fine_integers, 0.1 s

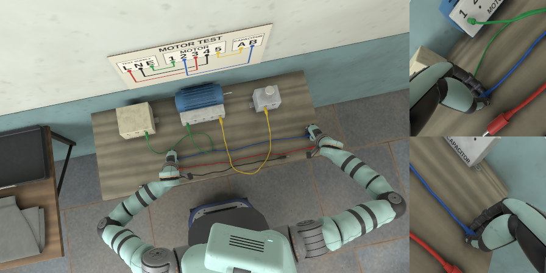R 420 -438 12, 0 0 -100, 100 3 0, 7, tips 13 28 104, 18 48 105, 3 48 105. L 433 160 12, 1 0 -100, -100 4 -1, 7, tips 13 -31 104, 18 -50 106, 3 -50 105. Base. Camera 196 33 1485, 21 -1 -98, -20 -98 -3
41969,-43821,1227,21884,22503,-34,722,1279,2809,10418,1793,4828,10546,309,4756,10512,43309,15980,1245,-21744,22648,-107,650,1278,-3065,10418,1753,-4968,10580,327,-4982,10495,0,0,0

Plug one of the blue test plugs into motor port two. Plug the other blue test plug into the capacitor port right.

41883,-43756,1249,21886,22511,-65,0,1479,4571,9732,1702,3832,10100,424,4095,10233,43194,15955,1212,-21750,22668,-39,0,1482,-4801,9778,1686,-3773,10111,348,-4385,10316,3,0,2
